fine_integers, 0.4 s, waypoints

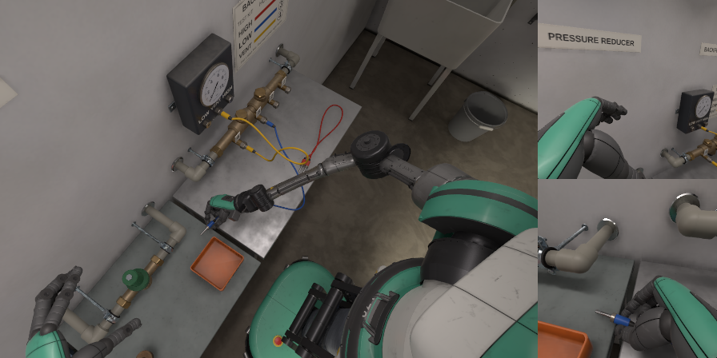R 521 -39 12, 3 57 -82, 100 -8 -1, 3, tips 16 34 125, 16 60 126, 7 44 71, -10 40 63, -21 40 57. L 458 224 488, 21 -73 -65, -91 9 -40, 96, tips 15 12 123, 21 -106 124, 4 -106 125, -13 -107 122, -28 -104 102. Base. Camera 273 119 990, 17 -37 -91, -83 -55 7
52055,-3936,1244,-19525,-18050,-5995,316,1553,3365,12530,1554,6012,12650,665,4350,7084,-980,4040,6300,-2108,3957,5692,45786,22363,48821,15763,-20800,11243,9600,1503,1196,12310,2112,-10564,12424,398,-10617,12530,-1256,-10692,12153,-2812,-10439,10221,0,0,0

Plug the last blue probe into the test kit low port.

52046,-3880,1144,-19515,-18046,-5996,990,1555,2859,12529,1476,6598,12626,666,4354,7189,-980,4040,6400,-2145,3959,5635,45834,22333,48872,15761,-20802,11243,9600,1501,1195,12310,2112,-10563,12425,398,-10616,12531,-1257,-10692,12153,-2813,-10438,10222,-22,3,1
